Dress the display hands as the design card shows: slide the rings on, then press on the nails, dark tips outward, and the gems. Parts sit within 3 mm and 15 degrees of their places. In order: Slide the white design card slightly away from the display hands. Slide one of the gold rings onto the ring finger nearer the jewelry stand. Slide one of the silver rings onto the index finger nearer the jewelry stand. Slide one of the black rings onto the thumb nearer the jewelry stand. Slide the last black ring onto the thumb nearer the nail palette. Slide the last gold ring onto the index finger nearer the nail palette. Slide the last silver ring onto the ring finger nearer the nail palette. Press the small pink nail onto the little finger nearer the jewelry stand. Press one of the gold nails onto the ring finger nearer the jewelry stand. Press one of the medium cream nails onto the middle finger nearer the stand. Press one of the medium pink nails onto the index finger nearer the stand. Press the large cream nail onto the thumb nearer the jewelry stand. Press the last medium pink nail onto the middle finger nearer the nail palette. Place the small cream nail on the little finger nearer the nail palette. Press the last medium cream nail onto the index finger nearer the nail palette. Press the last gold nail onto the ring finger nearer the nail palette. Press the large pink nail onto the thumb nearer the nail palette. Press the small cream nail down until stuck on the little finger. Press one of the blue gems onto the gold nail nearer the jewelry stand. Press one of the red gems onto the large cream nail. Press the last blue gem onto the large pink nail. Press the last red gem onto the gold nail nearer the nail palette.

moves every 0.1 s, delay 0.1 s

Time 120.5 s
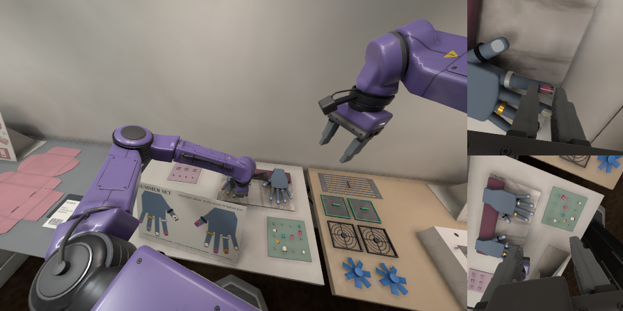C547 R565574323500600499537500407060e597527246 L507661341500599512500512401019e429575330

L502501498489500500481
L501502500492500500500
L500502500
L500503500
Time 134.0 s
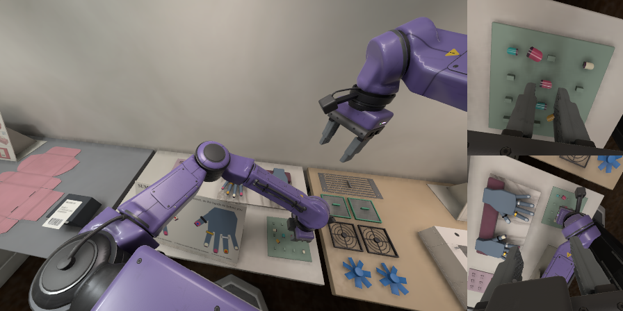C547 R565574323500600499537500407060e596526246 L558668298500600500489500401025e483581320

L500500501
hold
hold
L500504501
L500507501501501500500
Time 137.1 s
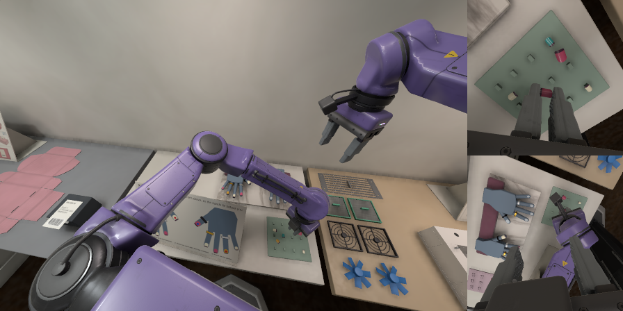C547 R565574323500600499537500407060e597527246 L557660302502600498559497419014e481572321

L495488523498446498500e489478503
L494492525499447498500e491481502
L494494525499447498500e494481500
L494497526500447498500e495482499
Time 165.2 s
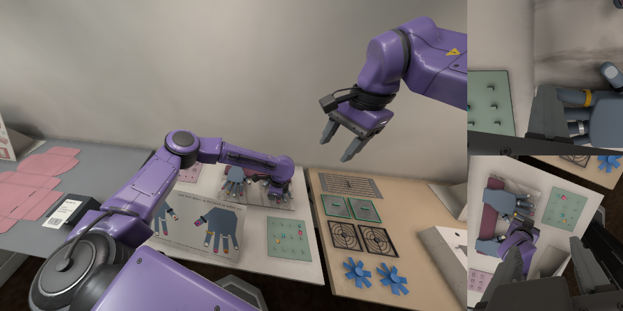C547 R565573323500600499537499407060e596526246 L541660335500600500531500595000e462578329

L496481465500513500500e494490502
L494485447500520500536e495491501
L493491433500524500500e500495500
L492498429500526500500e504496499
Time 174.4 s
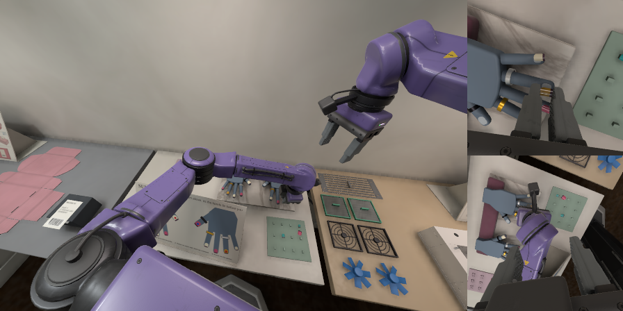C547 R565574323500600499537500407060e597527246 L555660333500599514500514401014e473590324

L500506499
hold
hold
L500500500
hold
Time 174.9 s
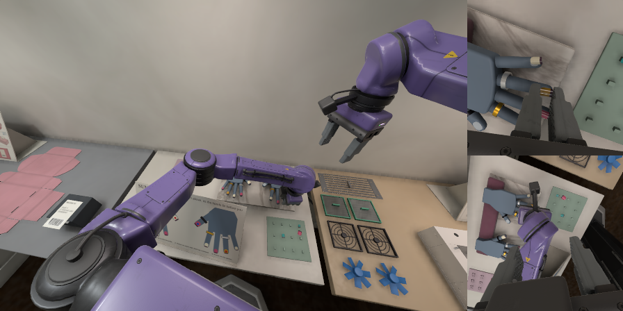C547 R565574323500600499537500407060e597527246 L556662333500599514501514401014e473591324

hold
L500500500500500500510
L500500500500500500505
hold
hold
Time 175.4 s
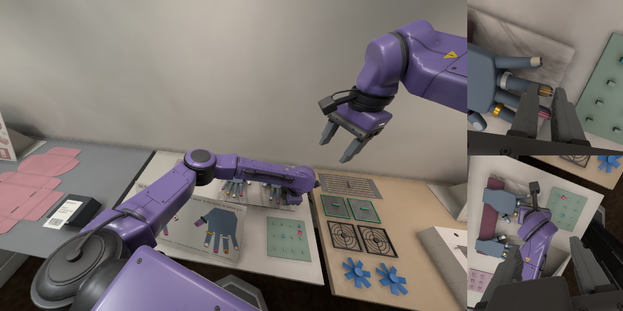C547 R565574323500600499537500407060e597527246 L556662333500599514501514401019e473591323

L500498500
L500494500
L501492499498500500500
L503494498494500500500e500502499
L503499497490500500500e502508497
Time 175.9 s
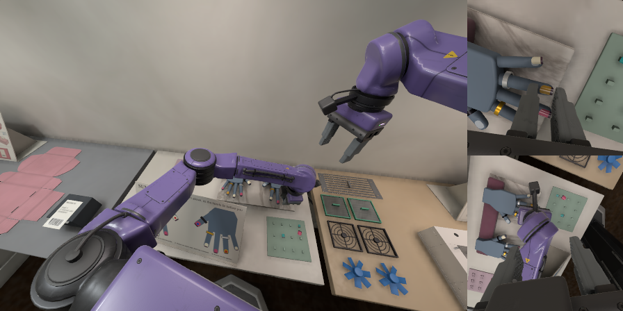C547 R565574323500600499537500407060e597527246 L556661333500599514500514401019e473590324

L503501498489500499500
L501502499491500499481
L500502500
L500503500498500500500
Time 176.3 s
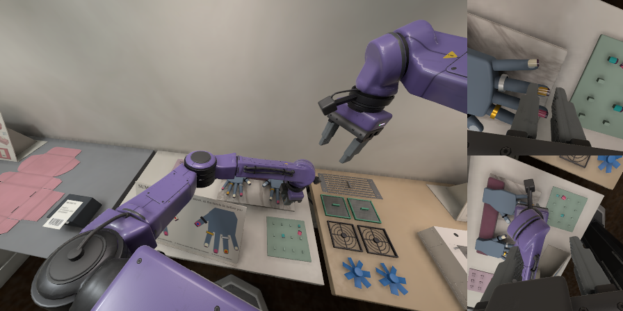C547 R565574323500600499537500407060e597527246 L557661332501600502500502400008e474593323

L500503500
L500505500
L500507500
L500507500
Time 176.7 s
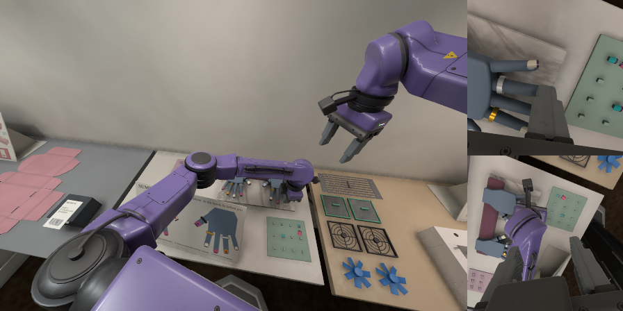C547 R565574323500600499537500407060e597527246 L557662332501600500500500400000e474593323

hold
hold
hold
hold
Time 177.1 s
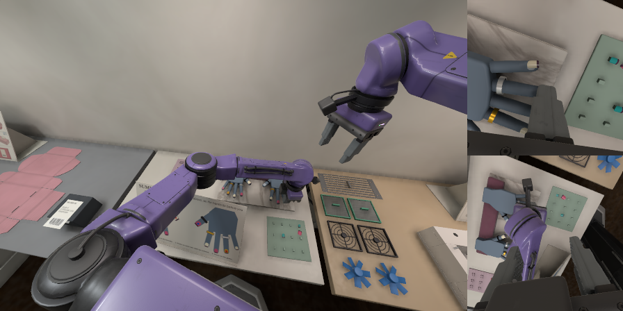C547 R565574323500600500537500407060e597527246 L557662332501600501500501400000e474594323

hold
hold
hold
L500499500
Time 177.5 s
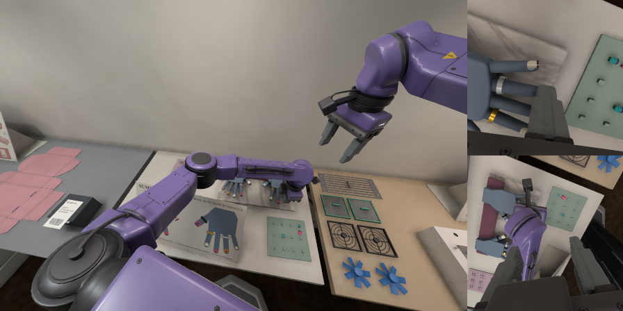C547 R565574323500600500537500407060e597527246 L557662332501600501500501400000e474593323

L500493499499499501500
L502487496500495501500
L504482490500489500500
L509482475500479500500e508490499
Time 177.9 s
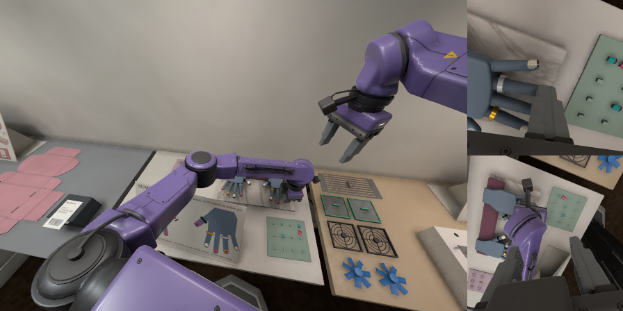C547 R565574323500600499537499407060e597527246 L557661332500600500502500400000e474592323

L515485460500469500535e512488496
L520491449500462500500e519489492
L521498446500459500500e523490489
L521508447500459500500e525496485
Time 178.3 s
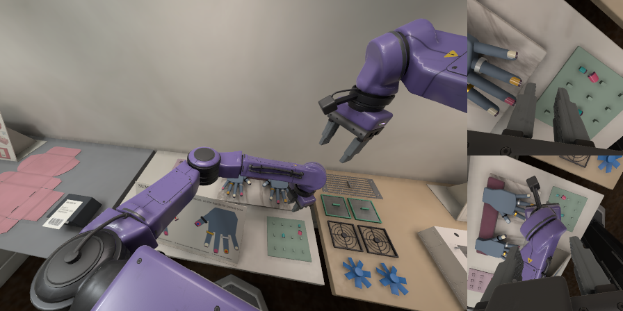C547 R565574323500600499537499407060e597527246 L561655321500600501533500406035e478588322

L519518452500459500500e527501482
L514529462500459500500e524508482
L510535474500460500500e518511484
L505532486500468500500e510512489
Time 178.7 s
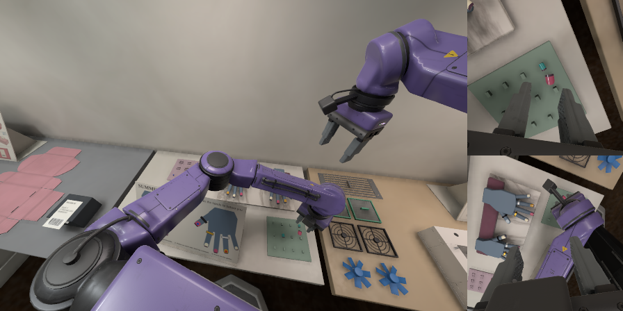C547 R565574323500600499537500407060e597527246 L568660304500600501574501432035e487587316

L502524494500477499500
L500512499500488499500
hold
hold
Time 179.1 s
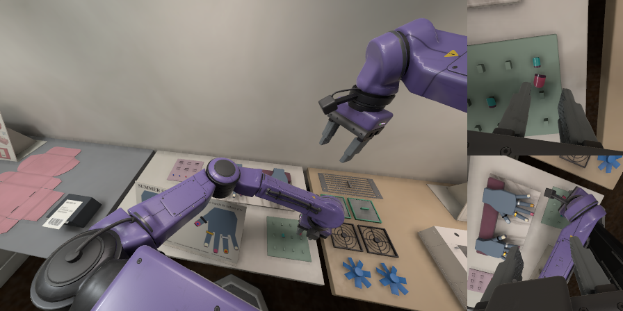C547 R565574323500600499537500407060e597527246 L569669300500600501591501459035e490591313

L500500500
hold
L500501500
L500505500499501500500
L499509500499502500500
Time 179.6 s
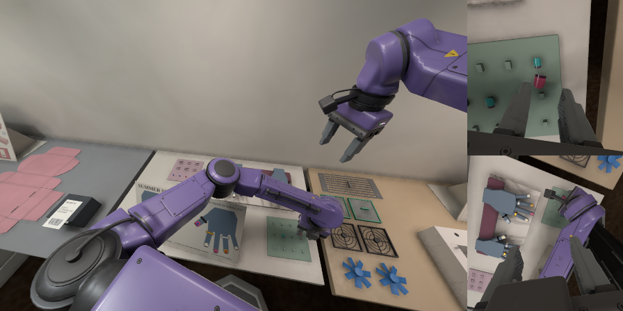C547 R565574323500600499537500407060e597527246 L569669300500600501592500460035e490591313

L499512500
L499512501
L500510501
L500508500
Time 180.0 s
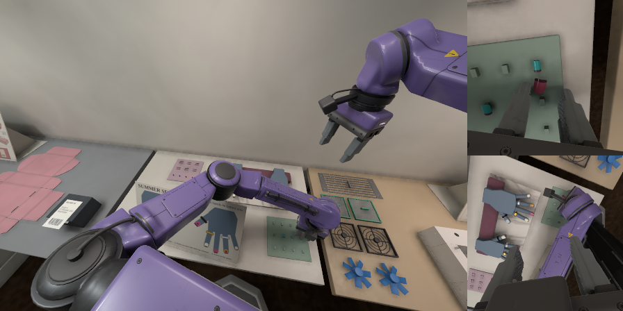C547 R565574323500600499537500407060e597527246 L569673300500600500591500458035e490593313

L502504499
L503502499
L504500499
L504500500
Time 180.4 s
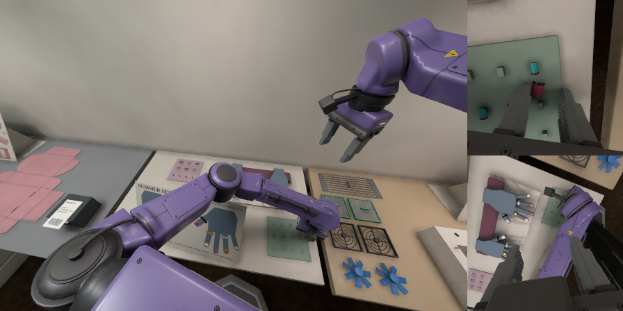C547 R565574323500600499537500407060e597527246 L570675300500600500591500458035e491594312

L506500500
L507500501
L508500502
L508500502
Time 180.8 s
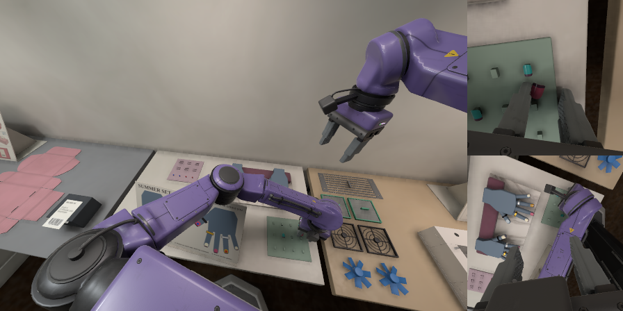C547 R565574323500600499537500407060e597527246 L572675300500600500591500458035e492594310

L507500502
L505500501
L503500500
hold
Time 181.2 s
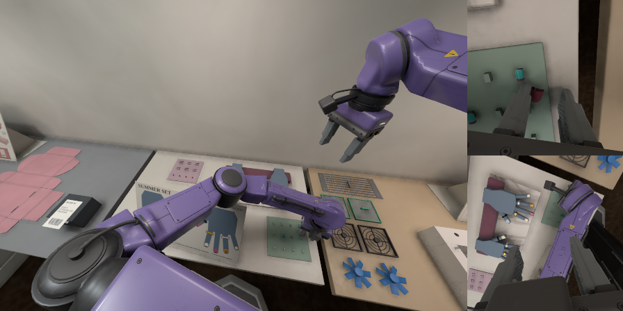C547 R565574323500600499537500407060e597527246 L574675301500600500591500458035e494594308

hold
L500500500
hold
hold
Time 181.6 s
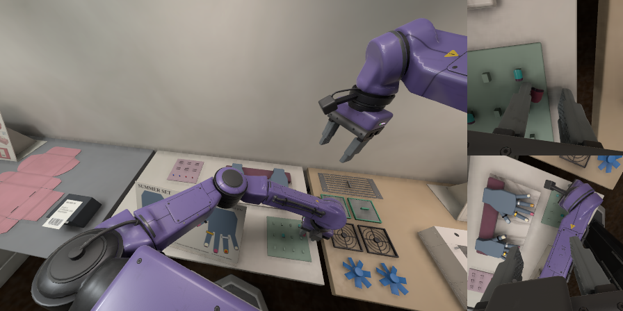C547 R565574323500600499537500407060e597527246 L574675301500600500591500458035e494594308

L499494500
L498488500500499500500e496496505
L499487500500495500500
L499491500500488500500
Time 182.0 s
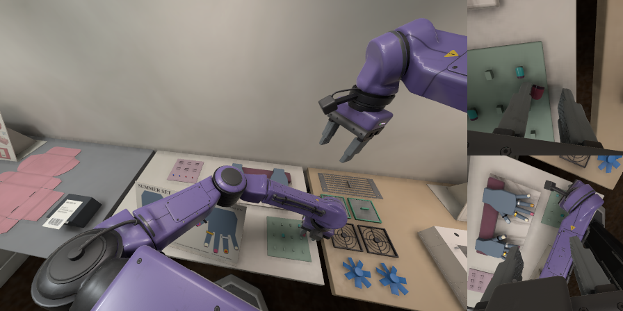C547 R565574323500600499537500407060e597527246 L574673301500600500591500459035e494593309

L500494500500476500500
L500493500500465500493e501491502
L500492501500457500500e501492502
L500492501500454500500e500492502
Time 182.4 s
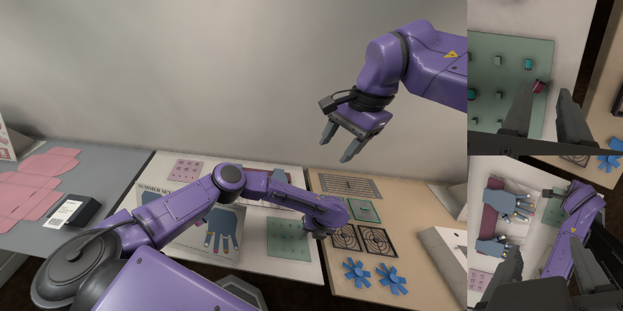C547 R565574323500600499537500407060e597527246 L574670301500600500599500487028e494591309

L501494503500454500500
L501496504500454500500
L502499504500454500500
L502502504500454500500e505496497
